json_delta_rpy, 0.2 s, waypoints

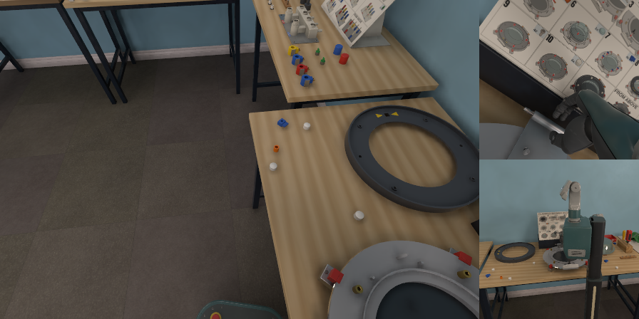R 181 -611 883, 7 -15 -99, 24 -96 16, 24, tips 14 30 124, 23 66 126, 6 71 126, -10 43 56, -23 42 52. Base. Camera 120 4 1441, 57 8 -82, 13 -99 0

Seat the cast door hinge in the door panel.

{"arm": {"position": {"x": -4.2, "y": 16.4, "z": 14.7}, "rotation": {"roll": 0.2, "pitch": 0.0, "yaw": 0.1}, "grip": 0.28, "thumb": {"thumb_x": 0.1, "thumb_y": -0.3, "thumb_z": 0.0}, "index": {"index_x": 0.0, "index_y": -0.1, "index_z": 0.0}, "middle": {"middle_x": 0.0, "middle_y": 3.0, "middle_z": 0.8}, "ring": {"ring_x": 0.0, "ring_y": -0.5, "ring_z": 1.0}, "little": {"little_x": 0.3, "little_y": -0.1, "little_z": 0.1}}, "base": {"forward": 0.0, "left": -0.1, "turn_left": 0.0}}
